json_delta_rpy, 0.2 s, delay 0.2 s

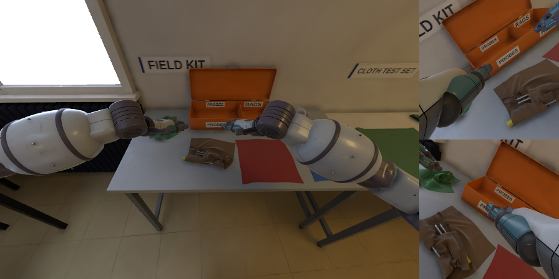R 635 -121 971, -2 9 -100, 98 18 0, 35, tips 73 128 92, 37 177 120, 6 190 125. L 630 162 974, -2 -8 -100, -98 18 1, 35, tips 72 -128 91, 38 -177 120, 7 -190 125. Base. Head 0 45. Camera 196 0 1448, 71 0 -71, 0 -100 0

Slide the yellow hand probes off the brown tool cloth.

{"left": {"grip": 0.33, "thumb": {"thumb_x": 22.0, "thumb_y": 23.0, "thumb_z": 13.9}, "index": {"index_x": -5.9, "index_y": 12.0, "index_z": 13.0}, "middle": {"middle_x": -1.0, "middle_y": 22.0, "middle_z": 17.0}}}
